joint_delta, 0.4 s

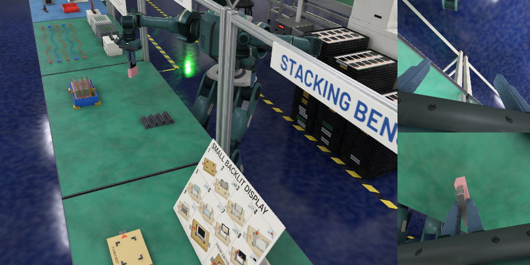R joints 85 77 -69 117 -84 105 30, 370 -357 192, 0 0 -100, 18 -98 0, 11. L joints 122 68 -101 126 -69 98 -122, 337 269 230, -1 0 -100, 0 100 0, 110. Torso joints 347. Base. Camera 1717 950 960, -70 -46 -55, -55 84 0

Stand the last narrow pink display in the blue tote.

R497457503377461511729497 B500500500
